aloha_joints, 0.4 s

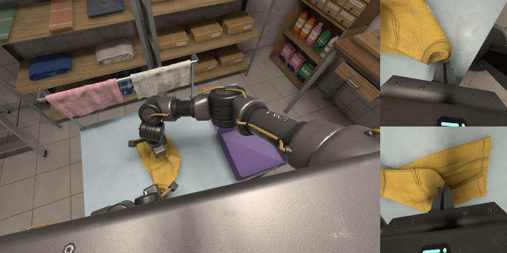R joints 57 -8 -93 65 -72 -30 51, 432 68 55, 3 7 -100, 96 28 5, 4. L joints 11 27 -81 116 -4 -85 10, 243 84 21, 26 -6 -96, -94 -25 -24, 5. Torso joints 928. Base. Head -12 60. Camera 115 -14 787, 49 -10 -87, -21 -98 0
[0.188, 0.465, -1.406, 2.018, -0.077, -1.485, 0.180, 0.04, 1.000, -0.136, -1.622, 1.133, -1.248, -0.527, 0.895, 0.03, 0.928, 0.000, 0.000, 0.000, -0.209, 1.047]

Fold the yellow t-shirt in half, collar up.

[0.181, 0.464, -1.397, 2.011, -0.078, -1.479, 0.173, 0.00, 1.005, -0.128, -1.616, 1.158, -1.264, -0.535, 0.915, 0.01, 0.928, 0.000, 0.000, 0.000, -0.212, 1.046]
